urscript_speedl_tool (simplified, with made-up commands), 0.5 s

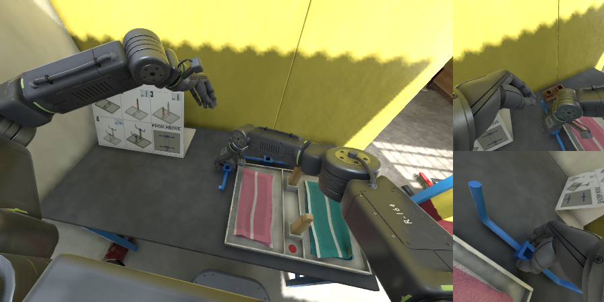R 1 587 396, 20 98 -3, -96 21 19, 31, tips 13 16 104, 18 60 105, 4 60 105, -11 58 102, -23 58 92. L -41 282 408, 42 90 -7, -17 0 -99, 0, tips 13 -37 105, 18 -45 106, 4 -42 105, -11 -42 102, -23 -44 92. Base. Camera 609, 0 77 64, 100 0 0

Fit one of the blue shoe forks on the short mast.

right: speedl(in_tool([-0.001, -0.004, -0.031, 0.00, 0.00, 0.00]), a=5)
right: rq_move(206)
right: set_thumb([-0.001, -0.001, 0.001])
right: set_index([0.000, 0.000, 0.000])
right: set_middle([0.000, -0.002, 0.001])
right: set_ring([0.000, 0.000, 0.000])
right: set_little([0.000, 0.000, 0.000])
left: speedl(in_tool([0.000, 0.000, 0.000, 0.00, 0.00, 0.00]), a=5)
left: rq_move(255)
left: set_thumb([0.000, 0.000, 0.000])
left: set_index([0.000, 0.000, 0.000])
left: set_middle([0.000, 0.000, 0.000])
left: set_ring([0.000, 0.000, 0.000])
left: set_little([0.000, 0.000, 0.000])
set_base([0.000, 0.000, 0.000])
